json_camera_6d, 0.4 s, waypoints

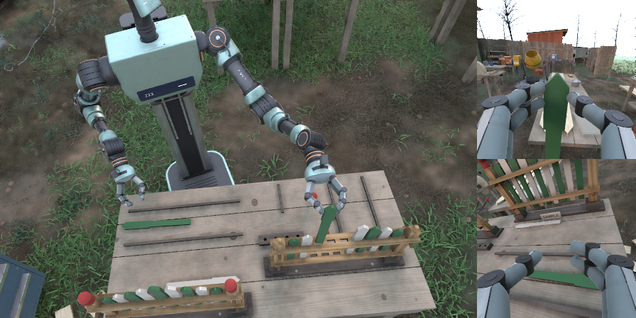R -418 165 1291, 40 91 -7, -91 40 11, 38, tips 0 -28 145, 12 27 146, -12 26 146. L 252 136 889, 9 82 -57, -99 11 1, 28, tips 0 22 144, 12 -23 146, -12 -23 146. Base. Camera 1323, -8 -56 -82
{"right": {"position": [-0.418, 0.165, 1.291], "rotation": [-0.131, -0.020, -0.991, -0.908, 0.405, 0.111], "gripper": 0.038, "thumb": [0.000, -0.028, 0.145], "index": [0.012, 0.027, 0.146], "middle": [-0.012, 0.026, 0.146]}, "left": {"position": [0.252, 0.136, 0.889], "rotation": [-0.072, -0.567, -0.821, -0.994, 0.113, 0.009], "gripper": 0.028, "thumb": [0.000, 0.022, 0.144], "index": [0.012, -0.023, 0.146], "middle": [-0.012, -0.023, 0.146]}, "base": [0.000, 0.000, 0.000]}

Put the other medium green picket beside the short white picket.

{"right": {"position": [-0.418, 0.165, 1.291], "rotation": [-0.131, -0.021, -0.991, -0.907, 0.406, 0.112], "gripper": 0.038, "thumb": [0.000, -0.028, 0.145], "index": [0.012, 0.026, 0.146], "middle": [-0.012, 0.026, 0.146]}, "left": {"position": [0.262, 0.205, 0.991], "rotation": [-0.067, -0.562, -0.825, -0.994, 0.111, 0.005], "gripper": 0.013, "thumb": [0.000, 0.002, 0.136], "index": [0.012, -0.006, 0.140], "middle": [-0.012, -0.006, 0.140]}, "base": [0.000, 0.000, 0.000]}
